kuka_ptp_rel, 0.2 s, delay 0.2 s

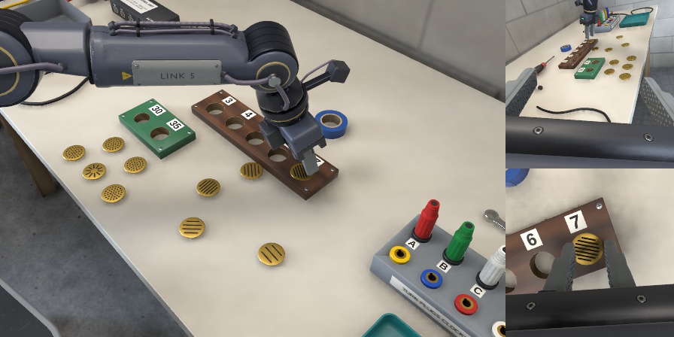R joints 22 52 -39 37 21 66 162, 589 -617 853, 27 -14 -95, -47 -88 0, 30. L joints 13 16 0 117 72 74 27, 421 88 1004, 20 -98 -7, -94 -17 -30, 110. Torso joints 389. Camera 107 -879 1398, 55 42 -72, 59 -81 -2

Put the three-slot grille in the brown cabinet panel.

R: PTP_REL {A1 -0.80, A2 -5.26, A3 -1.53, A4 9.16, A5 -0.74, A6 -3.41, A7 -1.12}
R: GRIP(60.1)
L: PTP_REL {A1 0.00, A2 0.05, A3 0.00, A4 -0.06, A5 0.00, A6 0.00, A7 0.02}
